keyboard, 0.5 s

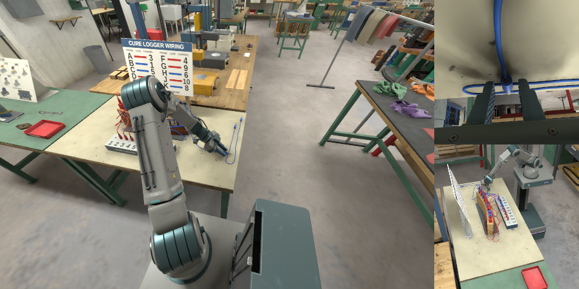R 39 662 562, 69 71 -13, 19 -1 98, 28. Base. Head -77 47. Camera 680, 0 73 68, 100 0 0

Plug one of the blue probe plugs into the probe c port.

> r18 i1 e1 j1 x28
